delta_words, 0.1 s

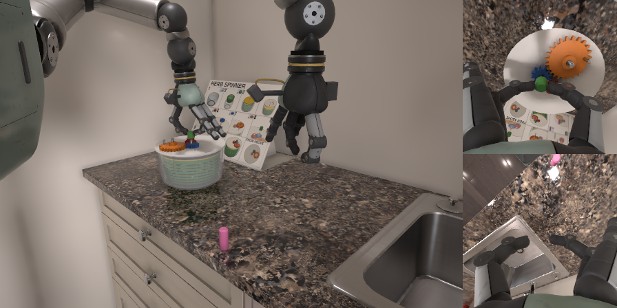R 118 186 546, -2 100 0, -22 -1 98, 30, tips 0 -25 129, 23 103 129, 0 22 131, -23 102 130. L -119 231 896, 5 100 -2, -87 6 49, 17, tips 0 21 129, 23 -97 134, 0 -14 131, -23 -91 138. Base. Camera 386, -1 31 95, 100 2 0

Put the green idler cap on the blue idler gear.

R right 0 open 1t500500500i500500500m500500500r500501499 L down 4 close 15t500498499i500499500m500502498r500495496 B500500500
